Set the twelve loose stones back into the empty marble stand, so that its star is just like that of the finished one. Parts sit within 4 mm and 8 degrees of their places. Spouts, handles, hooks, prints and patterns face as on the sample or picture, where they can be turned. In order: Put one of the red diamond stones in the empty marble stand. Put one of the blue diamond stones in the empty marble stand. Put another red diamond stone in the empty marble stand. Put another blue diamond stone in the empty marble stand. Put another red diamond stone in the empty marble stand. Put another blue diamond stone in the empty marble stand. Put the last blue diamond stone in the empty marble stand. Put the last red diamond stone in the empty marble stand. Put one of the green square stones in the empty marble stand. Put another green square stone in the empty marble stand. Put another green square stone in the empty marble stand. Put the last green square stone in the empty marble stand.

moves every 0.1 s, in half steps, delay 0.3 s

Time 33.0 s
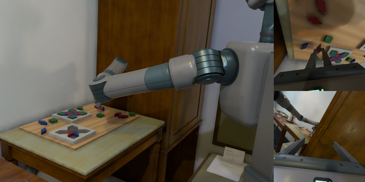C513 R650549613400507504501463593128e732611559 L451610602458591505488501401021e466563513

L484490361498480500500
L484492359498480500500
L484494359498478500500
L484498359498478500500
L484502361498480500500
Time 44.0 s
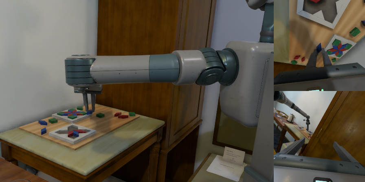C513 R650549613400508504501463593128e732611559 L446606567504591542400501508022e459529454

L488512395500544500500
L489514407500538502500
L494516432500528502500
L497516454500518500500
L499512476500510500500
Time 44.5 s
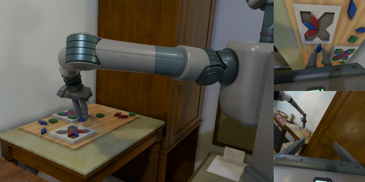C513 R650549613400508504501463593128e732611560 L442609544517591539408500540022e463516444

hold
hold
hold
hold
hold
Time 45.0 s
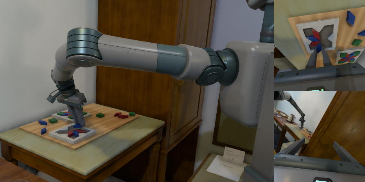C513 R650549613400508504501463593128e732611560 L441612536521591537413500550022e463515443

hold
L504498500
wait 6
L502498500
L502502500
L502508496
L502514492
L502518492
